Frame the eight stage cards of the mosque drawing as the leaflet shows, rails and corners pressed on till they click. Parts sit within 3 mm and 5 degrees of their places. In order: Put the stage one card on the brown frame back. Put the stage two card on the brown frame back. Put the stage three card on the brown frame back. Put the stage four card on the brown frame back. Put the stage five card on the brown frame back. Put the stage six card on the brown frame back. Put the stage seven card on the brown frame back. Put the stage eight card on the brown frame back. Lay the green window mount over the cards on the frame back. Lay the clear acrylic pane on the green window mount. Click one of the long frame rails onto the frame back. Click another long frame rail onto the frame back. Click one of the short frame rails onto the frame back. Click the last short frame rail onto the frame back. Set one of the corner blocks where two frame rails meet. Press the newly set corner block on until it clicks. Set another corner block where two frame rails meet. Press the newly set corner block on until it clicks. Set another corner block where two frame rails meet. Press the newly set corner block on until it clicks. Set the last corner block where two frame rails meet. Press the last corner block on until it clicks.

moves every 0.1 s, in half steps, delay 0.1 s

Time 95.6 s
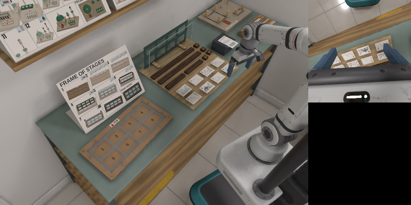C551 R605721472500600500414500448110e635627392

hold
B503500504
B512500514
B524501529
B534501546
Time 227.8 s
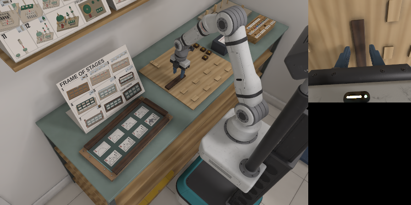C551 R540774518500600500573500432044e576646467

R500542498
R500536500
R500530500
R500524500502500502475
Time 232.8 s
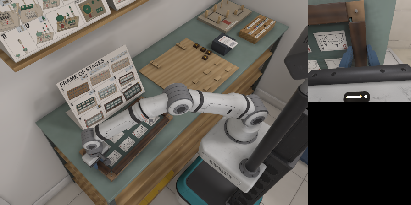C551 R441781377500600500438500422031e523683397

R500520500
R500528500
R500534500
hold
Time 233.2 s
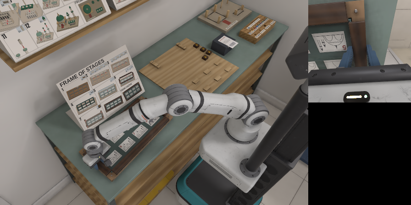C551 R441782376499600500438499422031e523684397

hold
R500516502
R500502502
R500498502
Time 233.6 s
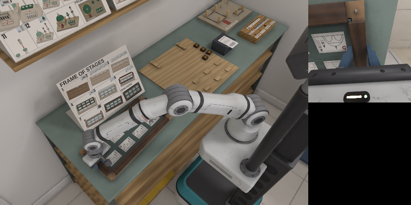C551 R441783376499600500438499422032e523684397

R500494502
hold
hold
R500498500500500500500
hold
hold
hold
R500500500500500500510
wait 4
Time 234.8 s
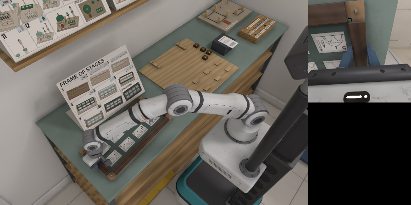C551 R441783376499600500438499422031e523684397

hold
hold
hold
R500490500500500500503
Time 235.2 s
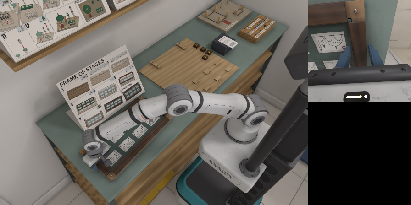C551 R441783376499600500438499422041e523684397

R500470502
R505450509
R522442532
R537448560502502498500
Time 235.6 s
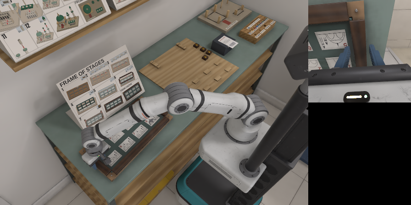C551 R441778377499600500438499422044e524681397

R554460591
R567476609
R573484617500500500500
R575490616
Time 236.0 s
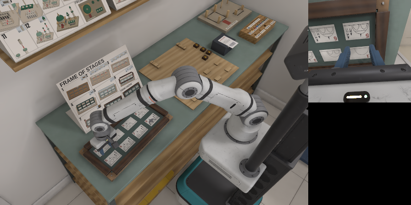C551 R451770393500600500437500422044e532666406

R573494617
R574498619500502498500
R574500621
R574500619
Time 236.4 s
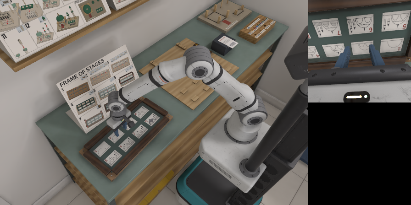C551 R465768417500600500437499422044e541655418

R574500619502502500500
R574500619
R574502619
R574502619
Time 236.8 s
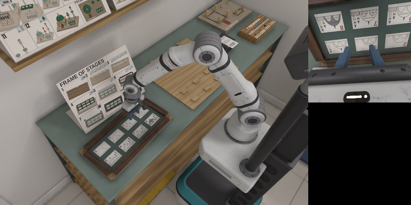C551 R480768441500600500436499423044e549648429

R574502619
R576500618502502500500
R574500619
R574500619
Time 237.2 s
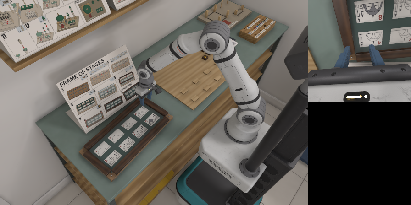C551 R495769465499600500436499423044e557645440

R574502619500502498500
R574502621
R574502621
R574500621502502500500
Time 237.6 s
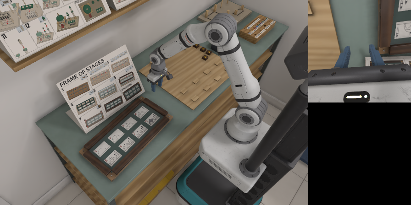C551 R509769489499600499435499424044e564645452

R574500619
R574502619502502498500
R574502621
R574502621
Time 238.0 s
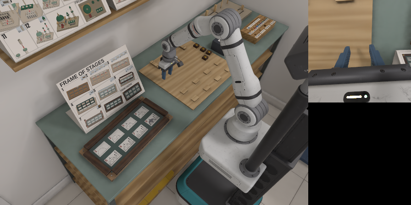C551 R524769513499600499434499425044e570647463

R574500619502502500500
R576500618
R574500619502502500500
R574502619
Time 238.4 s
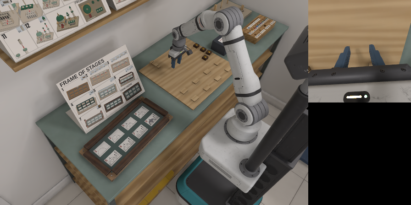C551 R538769537500600500433499426044e576652476

R574502619
R576502618502502500500
R576504618
R573506617500502498500
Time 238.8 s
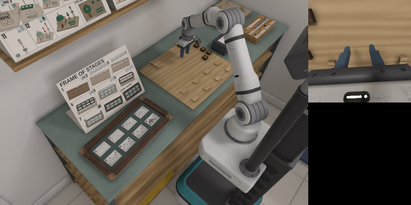C551 R553770561499600500433499426044e582660489

R573508617
R571512615
R568514607
R556516590502502500500
